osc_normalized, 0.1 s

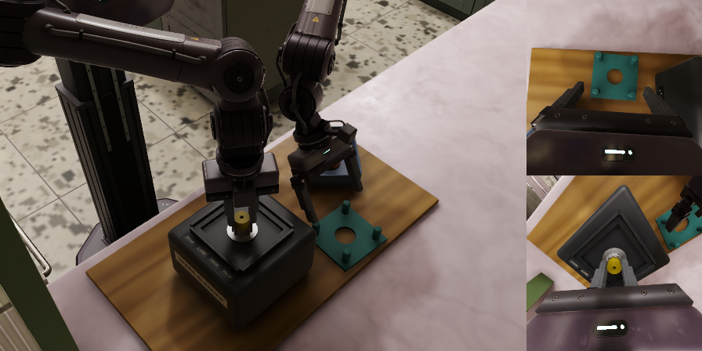R 564 -95 170, -1 0 -100, 54 84 0, 25. L 601 104 83, 52 -2 -85, -5 -100 0, 110. Base. Camera 1005 -466 904, -49 46 -74, 68 73 1

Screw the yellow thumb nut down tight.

[0.001, -0.003, -0.001, -0.002, -0.002, -0.303, 1.00, 0.000, 0.000, 0.000, 0.000, 0.000, 0.000, -1.00, 0.000, 0.000, 0.000]
